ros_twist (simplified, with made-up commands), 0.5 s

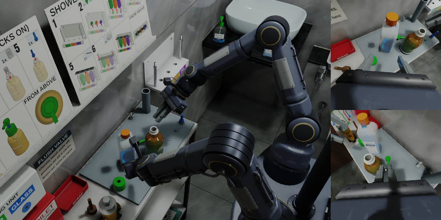R 559 -66 149, 41 58 -70, 82 -57 0, 11. L 520 161 149, 57 -42 -71, -59 -81 1, 70. Base. Camera 100 729 1098, 33 -63 -70, -88 -48 1

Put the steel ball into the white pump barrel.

right_twist: {linear: {x: -0.037, y: 0.028, z: 0.062}, angular: {x: 0.00, y: 0.00, z: 0.03}}
right_gripper: {position: 0.009}
left_twist: {linear: {x: 0.000, y: 0.000, z: 0.000}, angular: {x: 0.00, y: 0.00, z: 0.00}}
left_gripper: {position: 0.071}
cmd_vel: {linear: {x: 0.000, y: 0.000}, angular: {z: 0.000}}
